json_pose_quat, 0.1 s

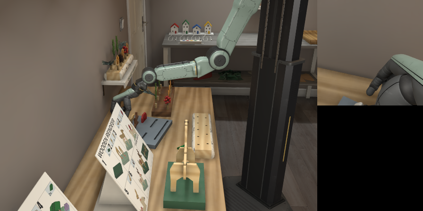R 668 -268 97, 27 22 -94, 63 -77 0, 11, tips 20 35 149, 21 77 150, 8 53 90, -13 49 80. Base. Camera 1293 1110 834, -48 -78 -41, -85 53 -2
{"arm": {"position": [0.668, -0.268, 0.097], "rotation": [0.057, -0.927, -0.331, -0.166], "gripper": 0.011, "thumb": [0.020, 0.035, 0.149], "index": [0.021, 0.077, 0.150], "middle": [0.008, 0.053, 0.090], "ring": [-0.013, 0.049, 0.080]}, "base": [0.000, 0.000, 0.000]}

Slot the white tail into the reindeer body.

{"arm": {"rotation": [0.056, -0.928, -0.329, -0.166], "gripper": 0.012, "thumb": [0.020, 0.034, 0.148], "index": [0.020, 0.077, 0.150]}}
